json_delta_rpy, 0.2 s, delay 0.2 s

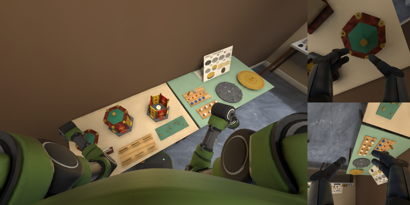R 315 -453 1160, 30 -30 -91, 70 71 0, 61, tips 0 -40 145, 12 38 147, -12 38 147. L 335 566 937, -2 -5 -100, 28 96 -5, 46, tips 0 32 145, 12 -31 147, -12 -31 147. Base. Head -3 60. Camera 98 -3 1823, 50 -3 -87, -5 -100 0

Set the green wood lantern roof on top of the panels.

{"right": {"grip": 0.49}, "left": {"position": {"x": -0.4, "y": 1.5, "z": -2.4}}}
